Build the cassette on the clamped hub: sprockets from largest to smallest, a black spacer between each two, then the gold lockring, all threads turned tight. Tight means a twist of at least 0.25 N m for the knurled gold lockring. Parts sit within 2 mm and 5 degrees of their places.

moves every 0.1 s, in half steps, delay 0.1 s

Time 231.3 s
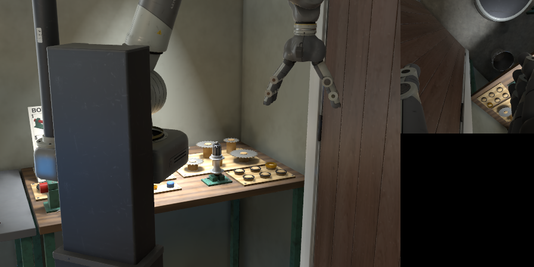C515 R573568599500600500407500537152t500408676i530590678m500590678r470590678e494464552

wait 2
R501500502
R500500504500504500500
R501498506500506500500
R500498509501506497500
R499498513501508497500
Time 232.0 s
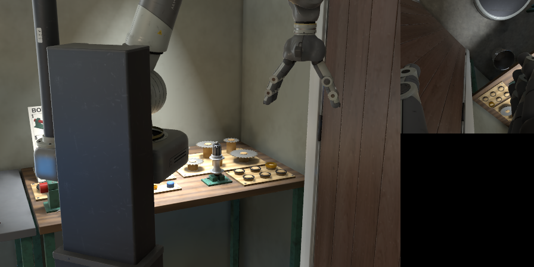C515 R573568601500600500408500540152t500408676i530590678m500590678r470590678e494464552

R500496515502512499500
R501496517502514499500
R500498520501514497500
R500496524501516497500
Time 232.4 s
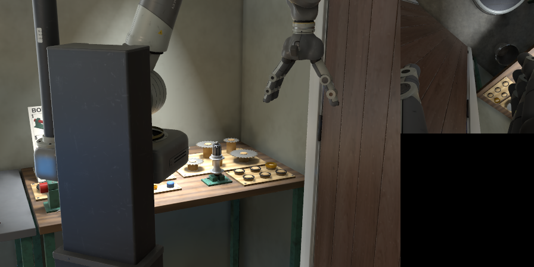C515 R573567604502600501412501548152t500408676i530590678m500590678r470590678e494464553

R499494527503518497500
R498496529504520498500e496498515
R498494529504522498500
R498492534503524497500
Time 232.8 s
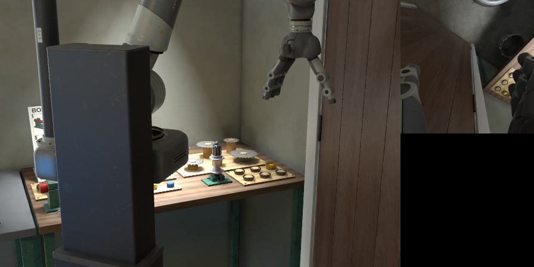C515 R573566610504600502420501560152t500408676i530590678m500590678r470590678e494464555

R499492536505526496500
R498492538505526498500
R495492542505528498500
R493492543507530497500e492498517
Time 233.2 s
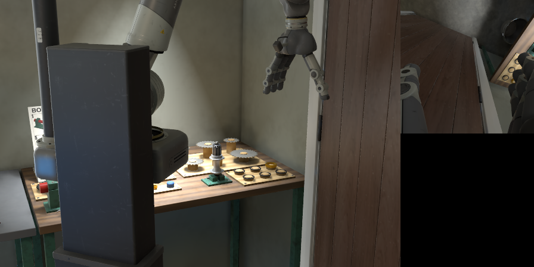C515 R573564618507600504434501575152t500408676i530590678m500590678r470590678e494464558

R492490545507530497500e489498520
R491488548507532497500
R491488548508532499500
R491488548510534498500
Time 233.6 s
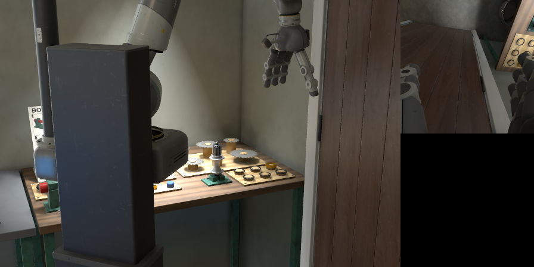C515 R571562629510599507454498589152t500408676i530590678m500590678r470590678e493464562

R487488550511534500500
R484486553511536500500e489500518
R484486556511536500500e486498522
R482484557513536501500
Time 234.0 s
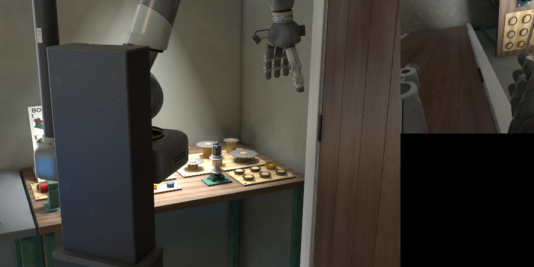C515 R568560640513598512480491598152t500408676i530590678m500590678r470590678e492464565

R480484553513536501500
R478484554514538502500
R475482557515538504500e488500517
R474482558515538504500e484500518
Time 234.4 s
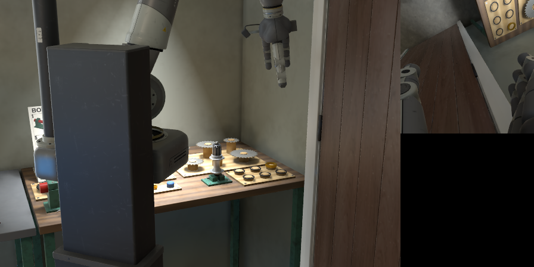C515 R564556652516597517509481598152t500408676i530590678m500590678r470590678e490463568

R471480557515536504500e484498514
R470480555517538503500e488498512
R470480555518538505500e487498510
R467480554517536508500e486500513
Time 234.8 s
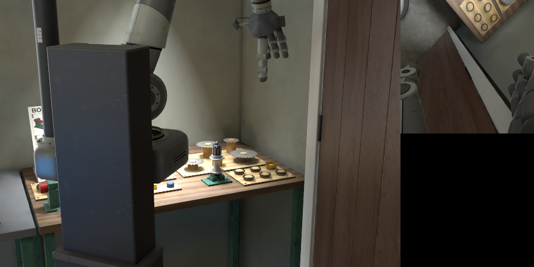C515 R557552665519595523538471588152t500408676i530590678m500590678r470590678e487463572

R465480553517536508500e486500513
R463480554518536510500e485500511
R462478552518534510500
R463478550518534510500
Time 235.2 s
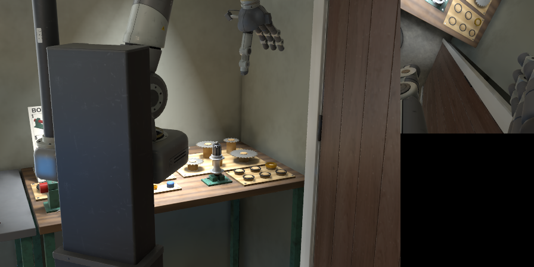C515 R550547677520593530562464570152t500408676i530590678m500590678r470590678e484463575

R462478548518534511500
R460478547518532511500
R459478545517532512500e482498508
R458478543517530514500e480498509
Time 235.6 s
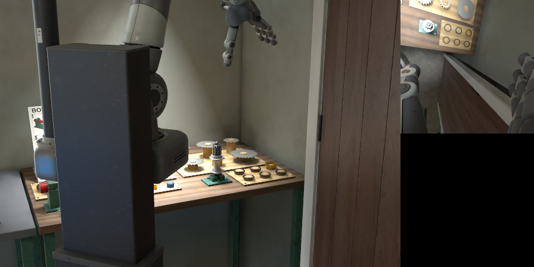C515 R541542688521591536580463546152t500408676i530590678m500590678r470590678e482463576

R457478541517528514500
R459478536516528515500
R461478535516526515500
R463478534515524513500
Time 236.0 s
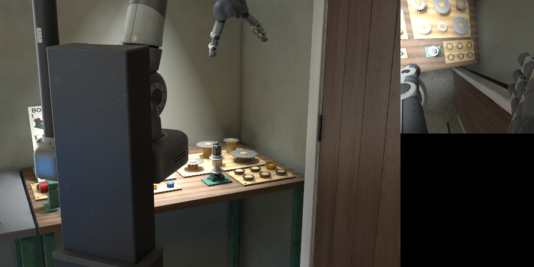C515 R532537697520588543592468522152t500408676i530590678m500590678r470590678e478463578

R462480533515524513500
R462482528513522514500e483500506
R463482525513520514500
R464482527513520514500
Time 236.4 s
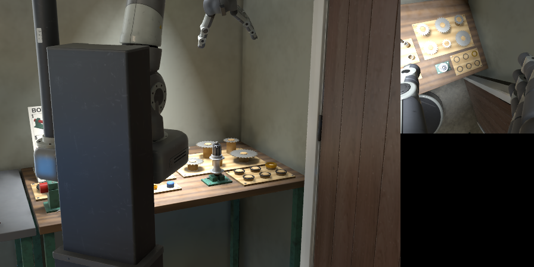C515 R524533704519586548597477503152t500408676i530590678m500590678r470590678e476463579

R469484523510518513500
R470486520509516511500
R471486519509514511500
R472486517508514512500
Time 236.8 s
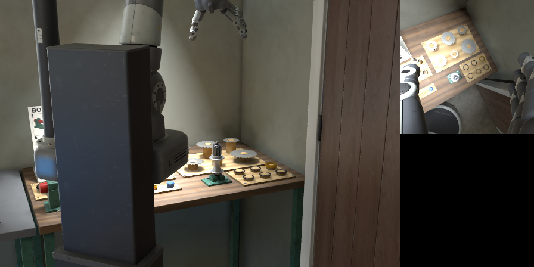C515 R516529709518583552598487487152t500408676i530590678m500590678r470590678e474463579

R478488514507512510500
R479490512506510508500
R481490511506508508500
R484490509505508506500e489498500
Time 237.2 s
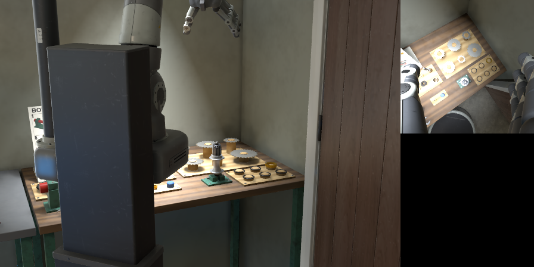C515 R511527712516582555597495478152t500408676i530590678m500590678r470590678e473463580

R488494508504506505500
R489496505503504503500
R495498502502504504500
R498498501
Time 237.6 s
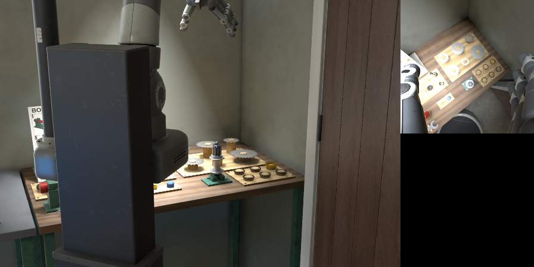C515 R509525714516581556596499474152t500408676i530590678m500590678r470590678e471463580

hold
hold
B502500500
B510500500
B525500500
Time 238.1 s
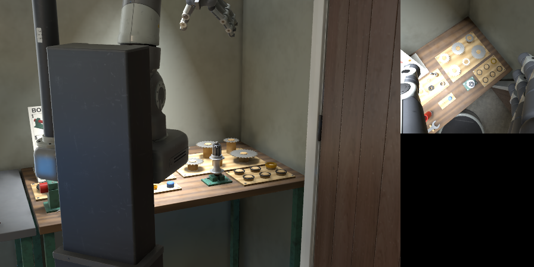C515 R508525714516581556596500473152t500408676i530590678m500590678r470590678e471463580

B540500500
B550500501
B551500501
B546500501
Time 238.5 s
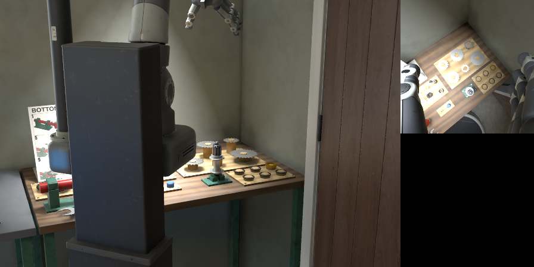C515 R514526729516581556596500473152t500408676i530590678m500590678r470590678e477463594

B534500500
B518500500
R498496495
hold
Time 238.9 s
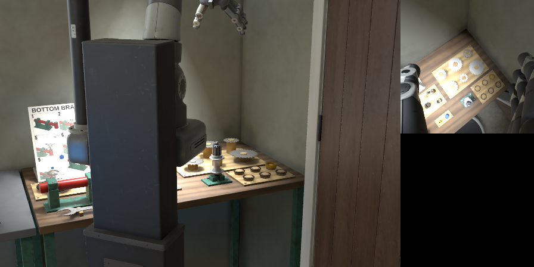C515 R520526744516581556596500473152t500408676i530590678m500590678r470590678e483463609

hold
hold
hold
hold
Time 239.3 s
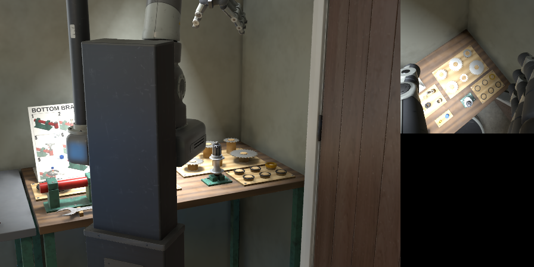C515 R519525743516581556596500473152t500408676i530590678m500590678r470590678e483463609

hold
R500502500
R501510502e500508500
R500516500e500518500
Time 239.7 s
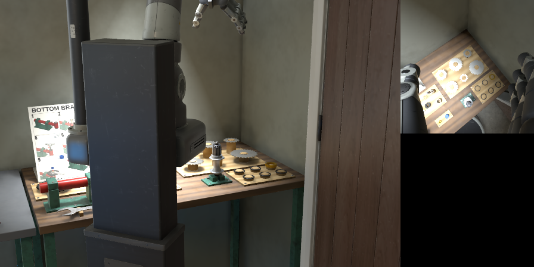C515 R519525743516581556596500473152t500408676i530590678m500590678r470590678e483463609

R500524500e500526500
R500530500e500532500
R500538500e500538500
R500546500e500540500
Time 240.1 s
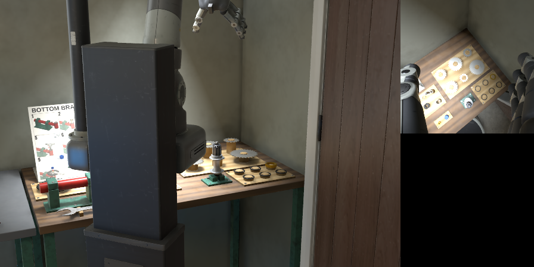C515 R519531743516581556596500473152t500408676i530590678m500590678r470590678e483468609

R500552500e500540500
R500546500e500540500
R502538499e500540500
R501540497e500540500
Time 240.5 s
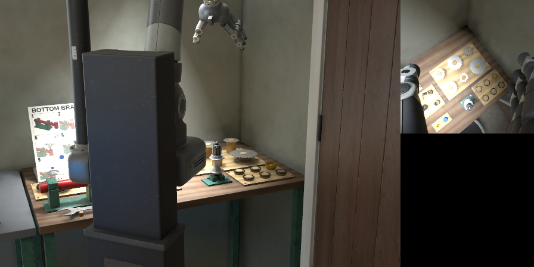C515 R519541743516581556596500473152t500408676i530590678m500590678r470590678e483477609

R499540498e500540500
R500538500e500540500
R500540500e500540500
R500540500e500540500
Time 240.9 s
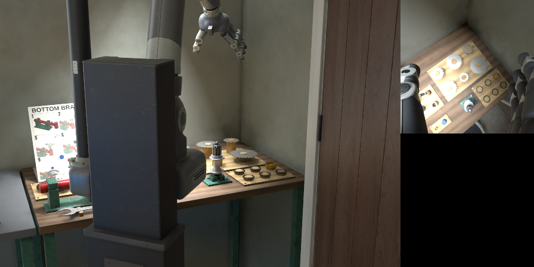C515 R519550743516581556596500473152t500408676i530590678m500590678r470590678e483486609

R500538500e500540500
R500538500e500540500
R500540500e500540500
R500538500e500540500
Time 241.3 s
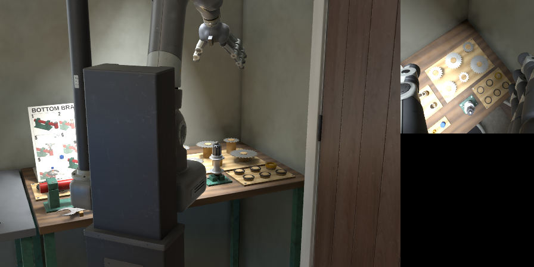C515 R519559743516581556596500473152t500408676i530590678m500590678r470590678e483494609

R500542500e500540500
R500540500e500540500
R500538500e500540500
R500536500e500540500
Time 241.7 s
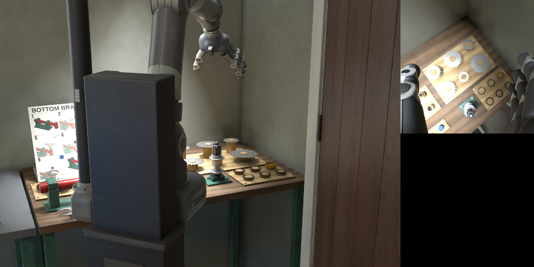C515 R519568743516581556596500473152t500408676i530590678m500590678r470590678e483503609

R500540500e500540500
R500540500e500540500
R500540500e500540500
R500540500e500540500
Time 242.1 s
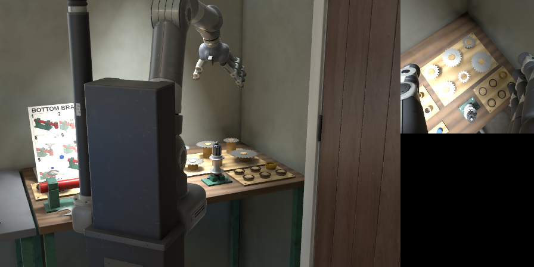C515 R519577743516581556596500473152t500408676i530590678m500590678r470590678e483512609

R500540500e500540500
R500540500e500540500
R502540499e500540500
R502540499e500540500
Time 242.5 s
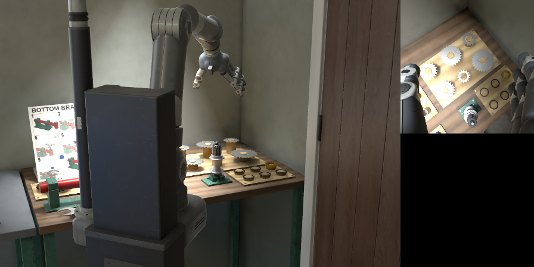C515 R519586743516581556596500473152t500408676i530590678m500590678r470590678e483521609

R500538500e500540500
R500538500e500540500
R500540500e500540500
R500538500e500540500
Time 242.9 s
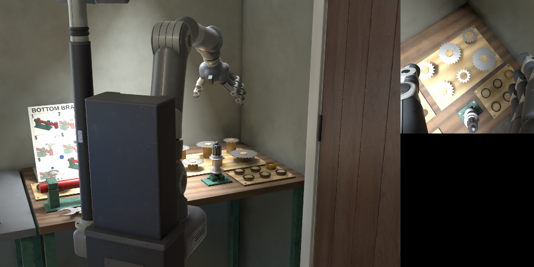C515 R520594743516581556596500473152t500408676i530590678m500590678r470590678e483530609

R499532498e499540498
R499522498e499536498
R500514500e500522500
Re501508502
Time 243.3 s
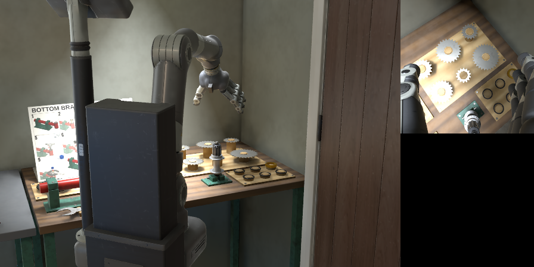C515 R519601743516581556596500473152t500408676i530590678m500590678r470590678e482538608

hold
R500502500
hold
hold
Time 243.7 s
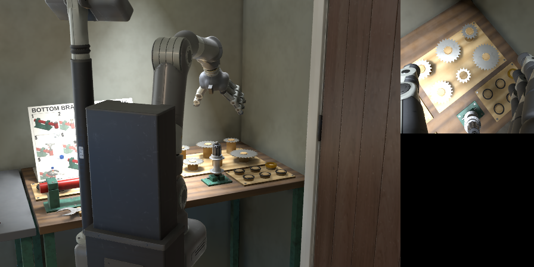C515 R519602743516581556596500473152t500408676i530590678m500590678r470590678e483539609

hold
Ri500504499r500504499
Ri500514494r500514494
Ri500524486r500524486
Ri500520488r500520488
Ri500516489r500516489
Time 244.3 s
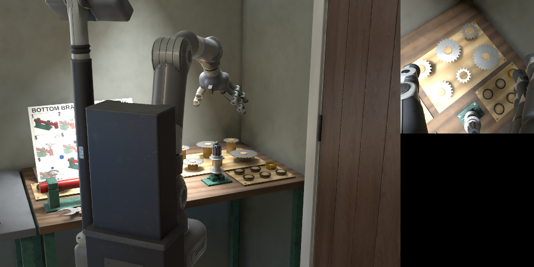C515 R519602743516581556596500473152t500408676i530604672m500590678r470604672e483539609

Ri500513490r500513490
hold
hold
R500482500t500502500i500502498m500499500r500502498
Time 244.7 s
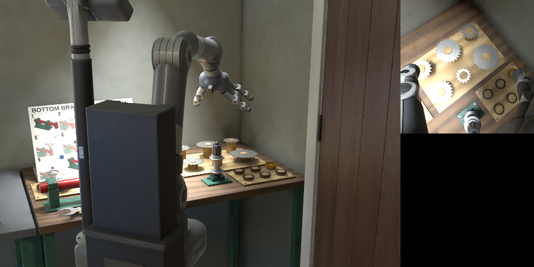C515 R519602743516581556596500473152t500407676i530623659m500590678r470623659e483539609

R503470501t500510500m500490500
R517496508502498499500t500512500m500488500
R533538520502496499500t500510499m500489499
R541568528504496498500t500501501m500498501
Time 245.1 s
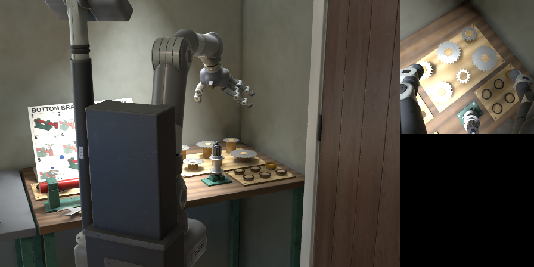C515 R521599743516581557597500474141t500416677i530624657m500581679r470624657e483540609

R543580527t500509502i500495504m500484503r500495504
R542584525505496498500t500501500i500501500m500498500r500501500
R543588527505496498500t500502498
R544588524505496498500t500499499i500502498m500504499
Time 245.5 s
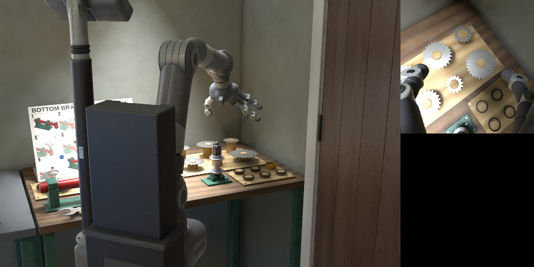C515 R530615750515579559597499477123t500423678i530622659m500569680r470622659e488543617

R542586525506496499500t500510501i500497503m500484501r500497503
R542586525504496500500t500501499i500501500m500501499r500501500
R542584525504496498500
R539578524505496498500
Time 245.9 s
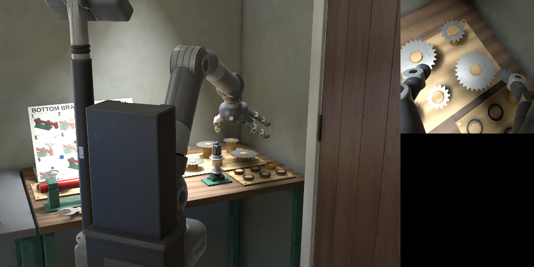C515 R539635755513577562598499480115t500426677i530624658m500565680r470624658e496548626

R533570520t500498500
R520556511
R506538504502500499500m500501500
R500518500i500502498
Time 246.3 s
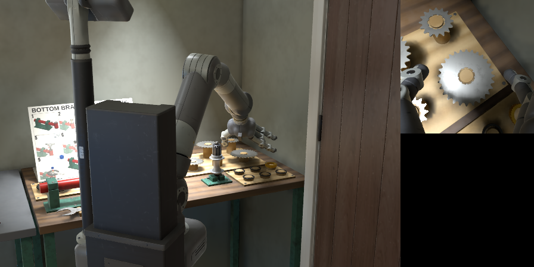C515 R546650760513576564598499482128t500422676i530623658m500574678r470624658e504554633

hold
hold
hold
hold
R499512498
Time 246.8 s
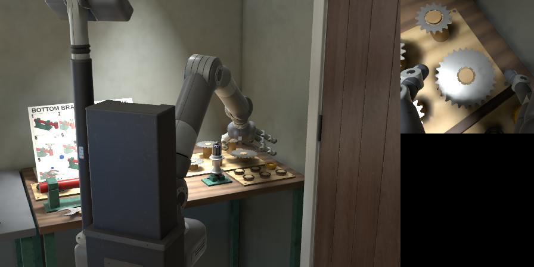C515 R546652760513576564598499482129t500423676i530623659m500575678r470624658e505555633

R501524497
R502528499
R500522500
R498510501502498499500
